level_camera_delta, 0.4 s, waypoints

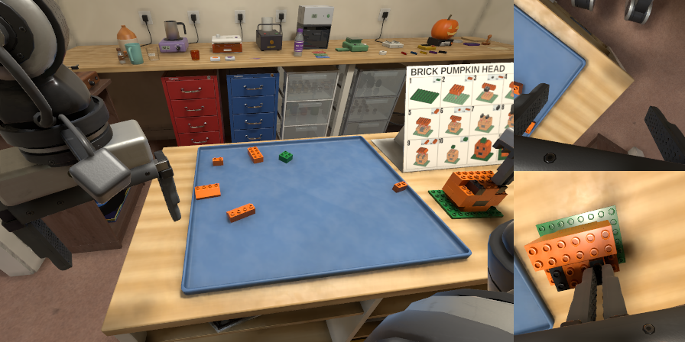R 557 344 404, 0 100 2, 100 0 4, 8. L -158 227 171, 0 100 0, -84 0 -55, 110. Base. Camera 1225, 0 62 78, 100 0 0

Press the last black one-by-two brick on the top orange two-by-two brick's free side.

R501500500500500500515 L500500500 B500500500
